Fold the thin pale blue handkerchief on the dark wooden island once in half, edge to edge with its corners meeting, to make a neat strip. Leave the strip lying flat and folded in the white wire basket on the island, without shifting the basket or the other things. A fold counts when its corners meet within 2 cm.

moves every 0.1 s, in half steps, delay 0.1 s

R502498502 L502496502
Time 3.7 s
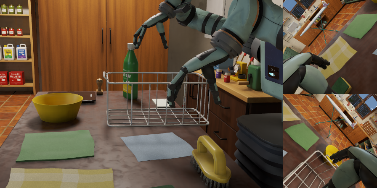C513 R507521520500600500401500485081t513490603i518589604m503590605e547494595 L526539409500600500599500515080t513510603i518411604m503410605e602520366

Re506484499
Re518458502
Re526444501
Re528442497
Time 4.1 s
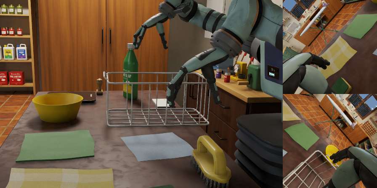C513 R507522520500600500401500485081t513490603i518589604m503590605e551486595 L526539409500600500599500515080t513510603i518411604m503410605e602519366

Re528446495
Re529444491
R502496502e531444487
Re530446483
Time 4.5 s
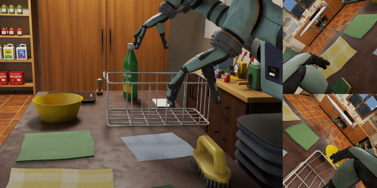C513 R507522520500600500401500485081t513490603i518589604m503590605e557474594 L526539409500600500599500515080t513510603i518411604m503410605e602520366

Re530446479
Re531446475
Re528454475
hold
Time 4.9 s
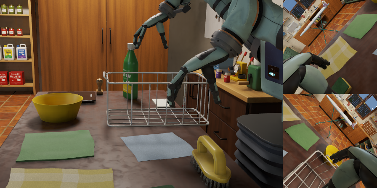C513 R507521520500600500401500485081t513490603i518589604m503590605e564463589 L526539409500600500599500515080t513510603i518411604m503410605e602520366

hold
hold
hold
R503512470504494502500t500501500i500499500m500499500 L496500537506496503500t500499500i500501500m500501500
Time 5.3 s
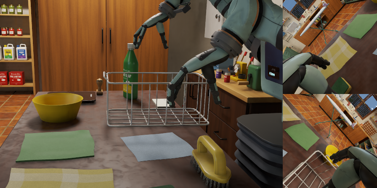C513 R507521520500600500401500485081t513490603i518589604m503590605e565462589 L526539409500600500599500515080t513510603i518411604m503410605e602520366

R503526435506486503500t500506501i500494501m500493500 L490504573511492505500t500494501i500506501m500507500
R500538422509482505500t500511501i500488501m500488500 L485510586513492505500t500489501i500512501m500512500
R500546422509484505500t500515501i500486501m500488500 L483516586515492506500t500485501i500514501m500512500
R502556425507486505500t500513500i500488500m500488500e463508419 L485524586513494507500t500487500i500512500m500512500e439532533
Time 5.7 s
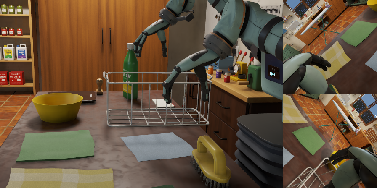C513 R506530504497600507403499474066t513500605i518578606m503579605e557462574 L522542426496599509598502521066t513500605i518422606m504421605e591522371

R505564431504486504500t500504500i500498500m500498500 L489530582511494505500t500496500i500502500m500501500e442536538
R504574439502492504500t501518499i500489500m500492500 L491538571t501482499i500511500m500507500e451538535
R503582449500496502500t500503500i500497500m500496500 L492546561504500502500t500497500i500503500m500504500
R502588460t500512499i500494499 L493558549502500502500t500488499i500506499
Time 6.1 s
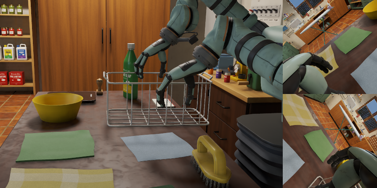C513 R507546491495599510405498468043t513514605i518568606m503571605e549467557 L519551442494599514597502524044t513486605i518432606m504428605e580530379

R503588468t499495500i500502500m500498500 L494564539t499505500i500498500m500502500
R501586476m500499500 L497568530
R502584484t500494500i500502500 L501570524i500498500
R503580492 L502570516
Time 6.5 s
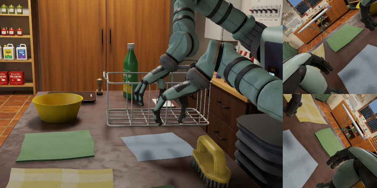C513 R506566485495599510405498468047t512510604i518569606m503570605e542478547 L518567449494599514597503524047t512490605i518431606m504430605e578541384

R504572496 L501564510
R504542498 L501538506
hold
hold
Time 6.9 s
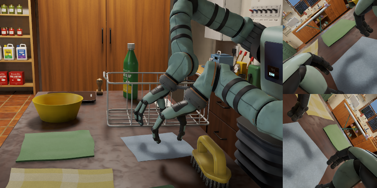C513 R506576483495599509405498468048t513509604i518569605m503570605e539485544 L518576450493599515597503524048t512491605i518431605m504430605e579547385

L504496502
hold
R500498502
R500496504 L500494502
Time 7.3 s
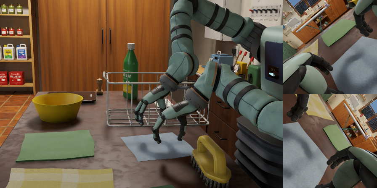C513 R507576484495599509405498468048t513509604i518569605m503570605e539485545 L518576450493599515597503524048t512491605i518431605m504430605e580547385

hold
hold
L504496502
hold
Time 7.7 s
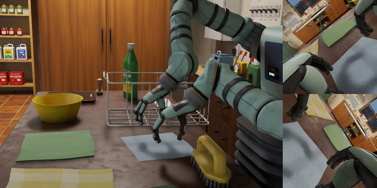C513 R506576484495599509405498468048t513509604i518569605m503570605e539485545 L518576450493599515597503524048t512491605i518431605m504430605e579547385

L502496502
R502508502 L502506502
R502526502 L502526502
R502536502 L502536502
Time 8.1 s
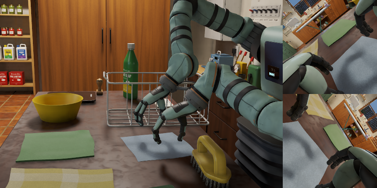C513 R506580484495599509405498468048t513509604i518569605m503570605e538487544 L518580450493599514597503524048t512491605i518431605m504430605e580549385

R502536502e493524487 L502536502
R502530502e493520489 L502528502
R504522502 L504522502
R502514502 L504514502
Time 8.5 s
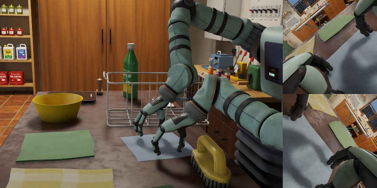C513 R507586484495599509405498468048t513509604i518569605m503570605e536492542 L518586450493599515597503524048t512491605i518431605m504430605e582553386

R502504502
hold
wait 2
Rt500506500i500495500m500495500 Lt500494500i500505500m500505500
hold
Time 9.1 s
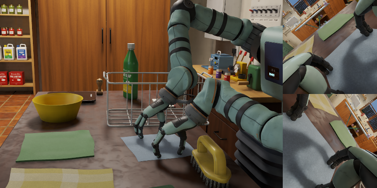C513 R507587484495599509405498468048t513509604i518569605m503570605e536492542 L518587450493599515597503524048t512491605i518431605m504430605e583553386

Ri500495500m500495500 Li500505500m500505500
Rt500505500i500495500m500495500 Lt500495500i500505500m500505500
Rt500504500i500495500m500495500 L500500502t500496500i500505500m500505500
Rt500504500i500495500m500495500 Lt500496500i500505500m500505500
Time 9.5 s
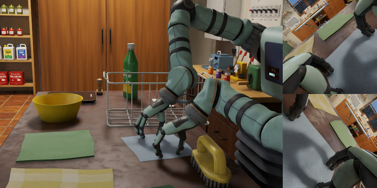C513 R507587484495599509405498468036t512514604i518563605m504563605e536492542 L518587450493599515597503524036t513486605i518437605m504436605e583553386

Rt500504500i500495500m500495500 Lt500496500i500505500m500505500
Rt500504500i500495500m500495500 Lt500495500i500505500m500505500
Rt500504500i500495500m500495500 Lt500495500i500505500m500505500
Rt501504500i500495500m500494500 Lt500495500i500505500m500505500
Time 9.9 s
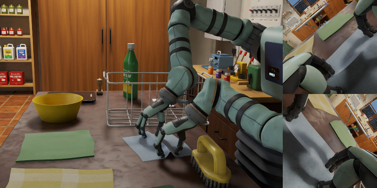C513 R507587484495599509405498468027t512518604i518557605m504557605e536492542 L518587450493599515597503524027t513482605i518443605m504442605e583553386

Rt501504500i500495500m500494500 Lt500495500i500505500m500505500
Rt501505500i500495500m500494500 Lt500494500i500505500m500505500
Rt500505500i500495500m500494500 Lt500494500i500505500m500505500
Rt500505500i500495500m500494500 Lt500494500i500505500m500505500
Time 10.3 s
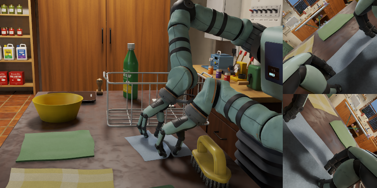C513 R507587484495599509405498468016t513522605i518551605m504550606e536492542 L518587450493599515597503524014t513476605i518450605m504448605e582553386

Rt500505500i500495500m500494500 Lt500494500i500505500m500505500
Rt500505500i500495500m500494500 Lt499494499i500505500m500504500
Rt500506500i500495500m500494500 Lt499494499i500506500m500504500
Rt500506500i500495500m500494500 Lt499494499i500506499m500504500
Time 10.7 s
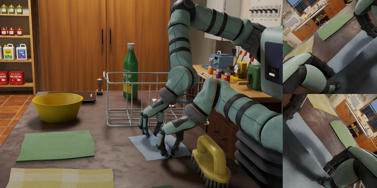C513 R507587484495599509405498468007t512526605i518546606m504544606e536492542 L518587450493599514597503524004t513471605i518454606m504453605e583553386

Rt500506500i500495499m500494499 Lt500496500i500506498m500504500
Rt500507500i500495499m500496499 Lt500495500i500506498m499504501
Rt500507500i500496499 Lt500499500m499504501
Rt501504499i500499500 Lt500497499i499504499m500501500
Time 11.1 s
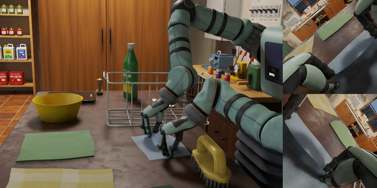C513 R507586484495599509405498468000t512530606i518542605m503540606e536492542 L518586450493599514597503524000t512470605i518457606m503456605e582553386

Rt501508497i499496498m500496498 Lt501491498m500502499
Rt501509497i499495498 Li499504499
L502500502
hold
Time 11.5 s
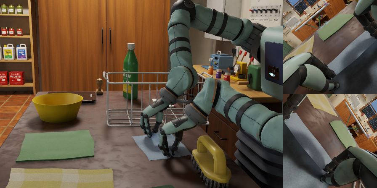C513 R507587484495599509405498468000t512530605i518542605m503540606e536492542 L518586450493599514597503524000t512470606i518457606m503457605e582553386

R500498502
R500496502 L500498500
R500494502 L500496500
L502494502
R502494502 Lt501491497
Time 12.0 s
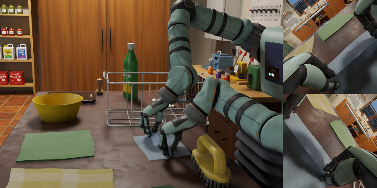C513 R506586484495599509405498468000t512530605i518542605m503539606e536492542 L518586450493599515597503524000t512469606i518457606m503457606e582553386

L502494502
hold
hold
hold
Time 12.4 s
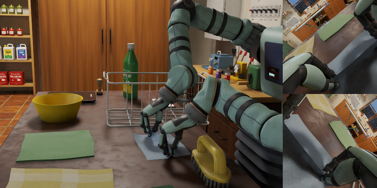C513 R507586484495599509405498468000t512530605i518542605m503539606e536492542 L518586450493599515597503524000t512470605i518457606m503457606e582553386

hold
hold
R504496502
hold
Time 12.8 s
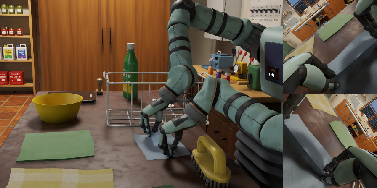C513 R507586484495599509405498468000t512531605i518542605m503539606e536492542 L518586450493599515597503524000t512470605i518457606m503457606e582553386

hold
hold
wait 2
R502496502 L502494502
R502482502 L502480502
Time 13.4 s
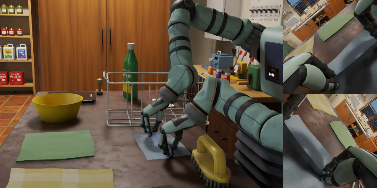C513 R507586484495599509405498468000t512531605i518542605m503539606e536491542 L518586450493599515597503524000t512470605i518457606m503457606e582553386

R502464502 L502464502
R502450502 L502450502
R502440502 L502440502
R502428502 L502428502
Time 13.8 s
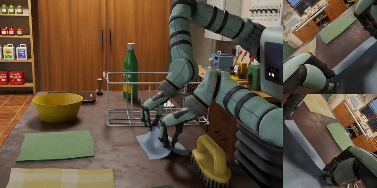C513 R507578484495599509405498468000t512531605i518542605m503539606e539485545 L518578450493599515597503524000t512469605i518457606m503457606e580548385

R502420502502500502500 L502422502502500500500
R502412502504500502500 L502416502504500500500
R502406502506500501500e533442509 L502414502506500501500
R502402502510500503500 L502414502508500503500
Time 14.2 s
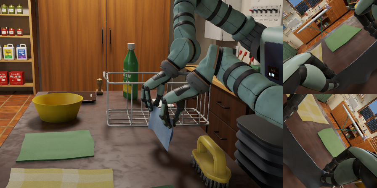C513 R507560484494599511405498468000t512531605i518542605m503539606e545472548 L518561450493598517597503524000t512469605i518457606m503457606e576537383

R502398502515502504500 L500416504513502505500
R505396506519502506500 L499420506519502506500e499478494
R505396508523504508500 L497424510525504507500e502490496
R505398514529506509500 L498434518529504509500e504502498
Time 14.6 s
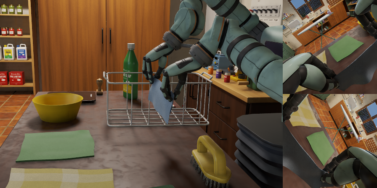C513 R507538485490597522405497468000t512531605i518542605m503539606e554461547 L518543451489595528597504523000t512469605i518457606m503456606e576530382

R506402521533506511500 L499446530531504511500e498514504
R508412541535504510500 L501458552533506511500e488526517
R511422563535506510500 L502468576533506511500e473532533
R512432579533506509500e527474529 L502474594531504511500e463534548
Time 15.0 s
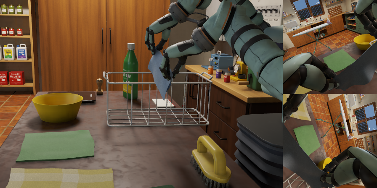C513 R508517492484588546404498471000t512531605i518542605m503539606e564452546 L517532461484585551598505521000t512469605i518457606m503456606e573534385

R513446589531506509500e513488545 L505482604529504509500e460536559
R512462591529504509500e503496550 L505488606529504509500e461540565
R513476587529504507500e503498548 L505494604527504507500e465544570
R513488583527504507500e497504547 L505506600525504507500
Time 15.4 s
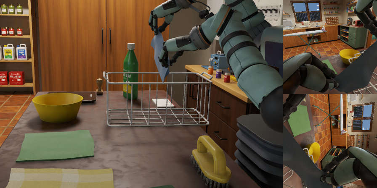C513 R511507513481573566403498474000t512531605i518542605m503539606e567450557 L518528486481569570598507519000t512469605i518457606m503456606e564541399

R512500577525504505500e496506543 L506516596525504507500
R512510571521504504500e494510537 L509526588521502506500
R511514563519504504500e488516537 L508534578517502504500
R510520555515504504500e487516532 L507536570515502504500
